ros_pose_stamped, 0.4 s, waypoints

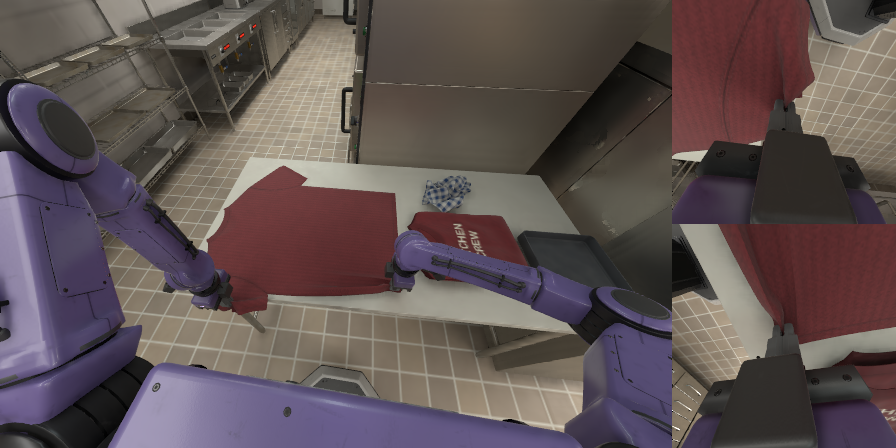R 424 -131 23, 0 0 -100, 100 3 0, 4. L 305 364 22, 0 0 -100, -100 -4 0, 4. Base. Head 8 52. Camera 124 11 686, 61 9 -79, 14 -99 0
right_pose: {position: {x: 0.4244, y: -0.1313, z: 0.0226}, orientation: {x: -0.697, y: -0.717, z: 0.000, w: 0.002}}
right_gripper: {position: 0.0039}
left_pose: {position: {x: 0.3048, y: 0.3639, z: 0.0217}, orientation: {x: -0.721, y: 0.693, z: 0.000, w: 0.002}}
left_gripper: {position: 0.0039}
base: {forward: 0.0000, left: 0.0000, turn_left: 0.000}
head: {pan: 0.140, tilt: 0.907}

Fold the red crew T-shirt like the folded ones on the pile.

right_pose: {position: {x: 0.3924, y: -0.1321, z: 0.0219}, orientation: {x: -0.697, y: -0.717, z: 0.002, w: 0.004}}
right_gripper: {position: 0.0038}
left_pose: {position: {x: 0.2729, y: 0.3628, z: 0.0216}, orientation: {x: -0.720, y: 0.693, z: 0.002, w: 0.001}}
left_gripper: {position: 0.0038}
